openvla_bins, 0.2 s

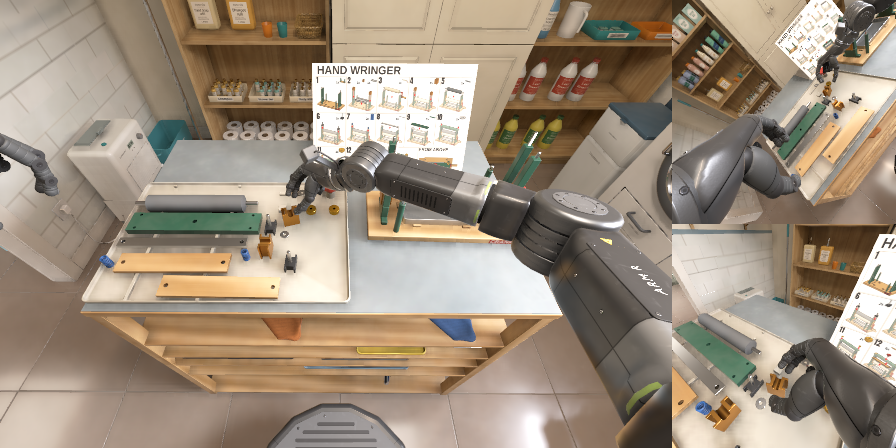R -94 -54 698, -54 65 53, -29 -73 61, 42, tips 15 18 124, 23 76 126, 6 75 126, -10 40 66, -22 39 60. L -397 -26 377, -1 64 77, -34 72 -60, 53, tips 15 -13 124, 24 -80 126, 7 -81 126, -10 -41 66, -22 -39 59. Base. Head 0 50. Camera 1438, 0 -64 -77

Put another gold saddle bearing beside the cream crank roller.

123 130 142 127 127 129 113 128 128 128 128 128 128 128 128 128 128 128 128 128 128 128 128 128 128 128 128 128 141 128 128 128 128 128 128 128 128 128 128 128 128 128 128 128 128 128 128 128 128
